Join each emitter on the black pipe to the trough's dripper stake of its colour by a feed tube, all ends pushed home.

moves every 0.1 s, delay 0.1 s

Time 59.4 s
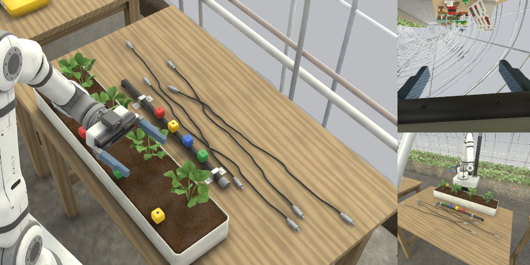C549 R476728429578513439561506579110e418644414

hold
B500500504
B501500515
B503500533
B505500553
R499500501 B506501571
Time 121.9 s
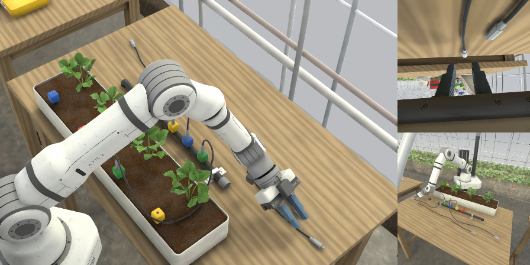C549 R571798430560557444569500573025e489688440

R523513479500502500500
R523517479500503500500
R517519484
R510518491
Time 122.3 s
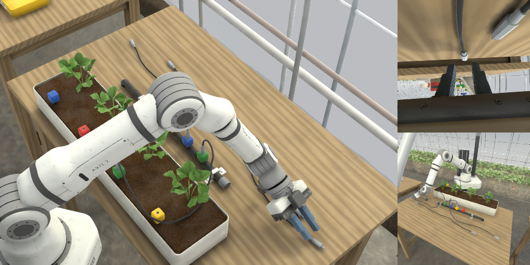C549 R580803422557557441571500570025e495696435

R504511497
hold
hold
R500500500501500500475
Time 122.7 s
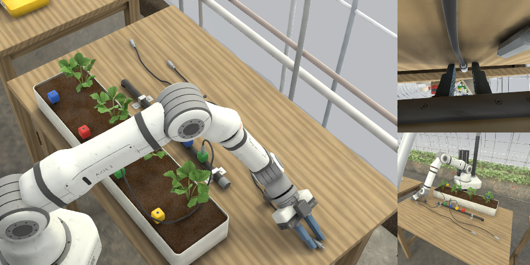C549 R582807421557557441572500570025e497698435

hold
R500500500500500500500
hold
hold
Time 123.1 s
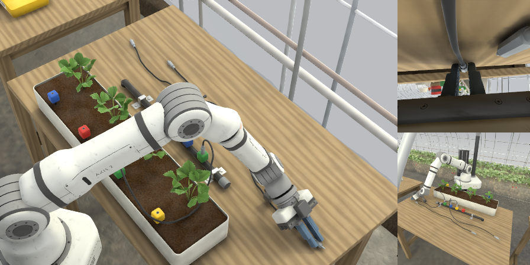C549 R582807421557557442571500570011e497698435

hold
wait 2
R499488500
R497476499500501501500
R494462499500504504500
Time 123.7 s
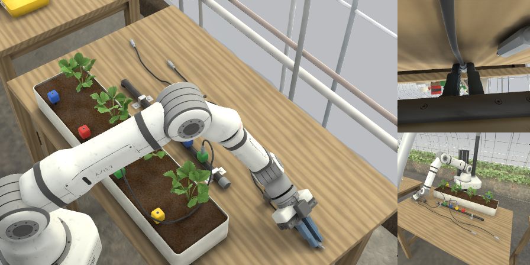C549 R581803421557558441572500570011e495694435

R490455498500508508500
R485449498500510512500
R480448497500510513500
R476449497501510514500
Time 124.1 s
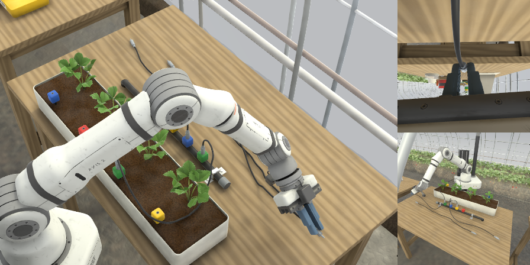C549 R577786420543564436578509562010e488682433

R473450498502511514500
R470452498504511515500
R467454497505511516500
R465458497506511516500
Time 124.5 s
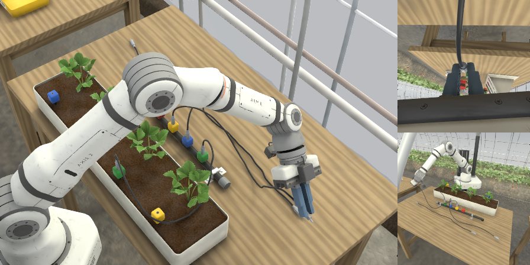C549 R564764420517574435583525550010e480670429

R463461498507511516500
R461465499508510515500
R461468499509510515500
R460473499511510514500
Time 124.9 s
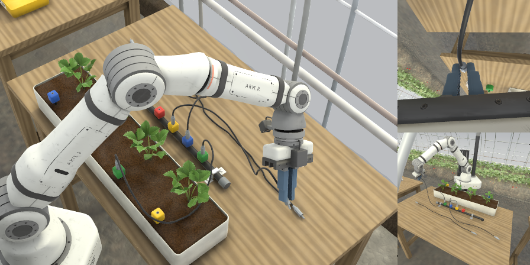C549 R550750420496581442583535543010e472662424

R460477499512510513500
R459480500513509512500
R458483500514509511500
R459488501515508510500
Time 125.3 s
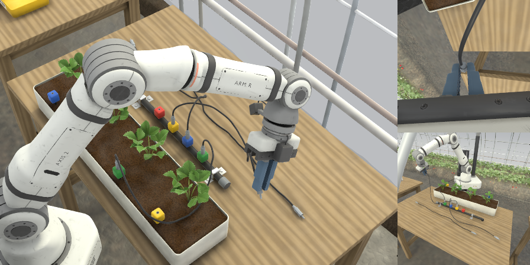C549 R534741420474588459581542540010e464655418

R459491501515508510500
R459495501516508508500
R460498501517508507500
R461502502517508505500
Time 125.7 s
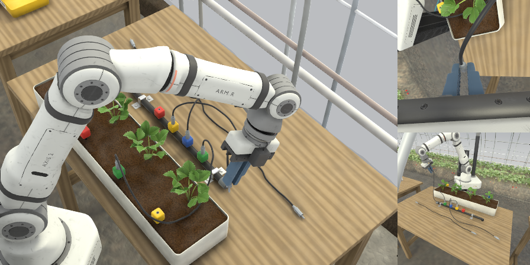C549 R515738421459590486581543541010e454649412

R463505502517508503500
R464508502518507502500
R464511502518507501500
R466515503518508499500
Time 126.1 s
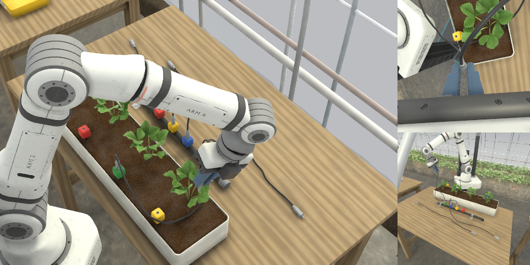C549 R502740421456589510583536542010e444644406

R468518503518508497500
R471521503517507496500
R473524503516508495500
R476528503516508493500
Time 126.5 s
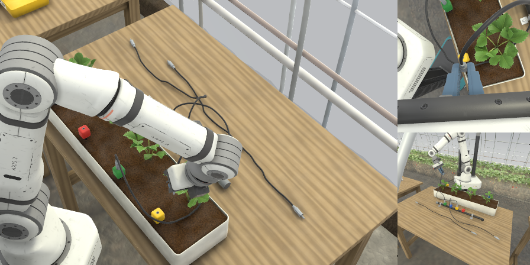C549 R489748423463585536589522540010e436641402

R478530502515508492500
R483531502514508492500
R488531502511507493500
R493528501507504495500
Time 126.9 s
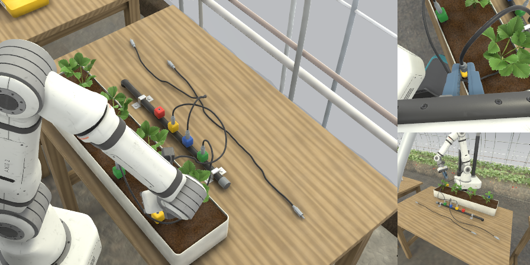C549 R481760424477579557595504532010e437642398

R496523500
R498514500
hold
hold
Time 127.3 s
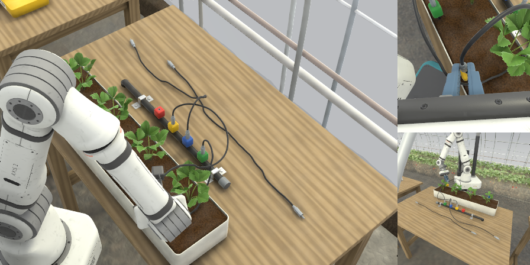C549 R480768424481577561596500529011e442643397

hold
R503501500
R505502500
R504504500
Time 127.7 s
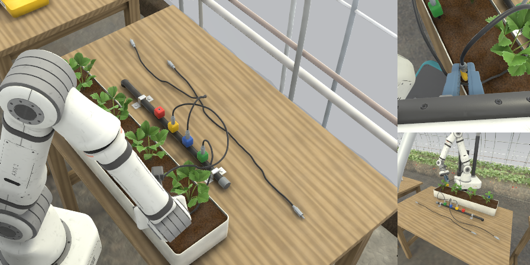C549 R480769424481577561596500530011e444644397

R502505500
R500506500
R500508500
R500510500
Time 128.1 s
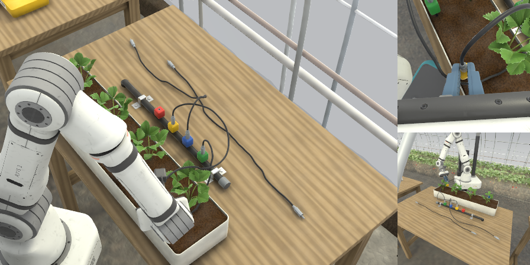C549 R481771424481577561596500530011e446645396

R500512500499500500500
R499512500497500500500
R499513501
hold
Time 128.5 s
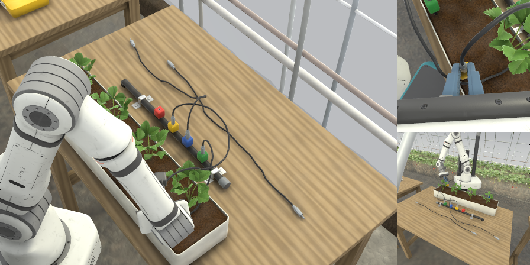C549 R481773424481577561596500529011e449646396

hold
R499505500498500499500
R500502500499500500500
R500500500
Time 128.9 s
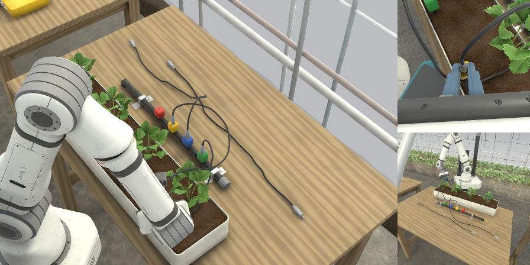C549 R481773424481577561596500529011e448646396

R500498500
R500498500500500500500
hold
hold
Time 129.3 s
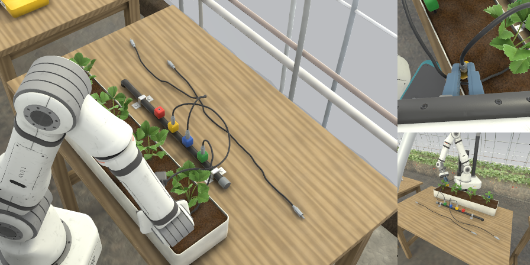C549 R481773424481577561596501529011e448646396

R500500500500500500500
hold
hold
hold
R500500500500500500514
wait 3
